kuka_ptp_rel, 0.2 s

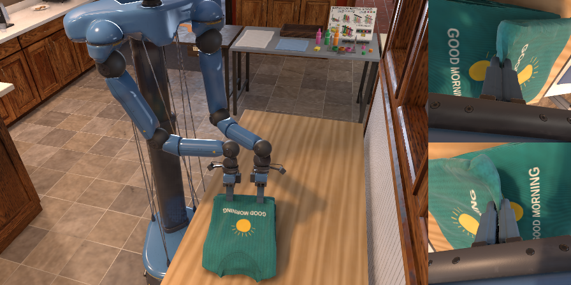R joints -45 18 77 -15 -93 -7, 454 78 948, 21 -17 -96, -75 60 -26, 7. L joints 4 4 94 17 -78 -133, 535 181 947, 34 -27 -90, 70 -57 43, 4. Torso joints 841. Base. Camera 1400 -484 2034, -72 38 -58, 49 87 -4

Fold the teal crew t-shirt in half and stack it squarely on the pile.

R: PTP_REL {A1 -1.22, A2 0.15, A3 -1.88, A4 1.11, A5 0.99, A6 1.65}
R: GRIP(7.8)
L: PTP_REL {A1 1.56, A2 -1.53, A3 0.11, A4 0.43, A5 0.47, A6 -1.79}
L: GRIP(1.1)
